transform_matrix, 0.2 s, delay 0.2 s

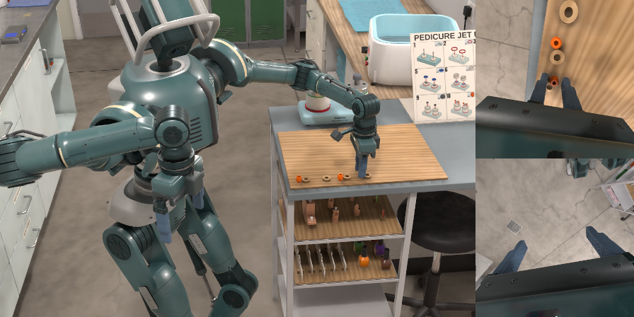R 299 -376 291, 0 0 -100, 0 100 0, 110. L 450 320 31, -1 -1 -100, -52 85 0, 26. Base. Camera 873 -1181 1040, -41 74 -53, 89 46 -4
right matrix: -1.000 0.000 0.000 0.299 0.000 1.000 -0.003 -0.376 0.000 -0.003 -1.000 0.291; gripper: 0.110
left matrix: -0.853 -0.522 -0.006 0.450 -0.522 0.853 -0.008 0.320 0.009 -0.003 -1.000 0.031; gripper: 0.026
base: 0.000 0.000 0.000

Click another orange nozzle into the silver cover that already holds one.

right matrix: -1.000 0.000 -0.001 0.299 0.000 1.000 -0.003 -0.376 0.001 -0.003 -1.000 0.291
left matrix: -0.853 -0.522 -0.004 0.450 -0.522 0.853 -0.008 0.320 0.008 -0.004 -1.000 0.031; gripper: 0.000
